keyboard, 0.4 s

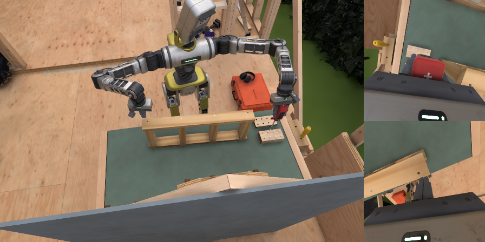R -240 1017 661, 0 100 0, -100 0 7, 0. L 470 1043 668, 5 93 -38, -99 0 -13, 42. Base. Camera 1317, -3 85 52, 100 4 0

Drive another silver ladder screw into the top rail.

R> z5 L> r70 x22
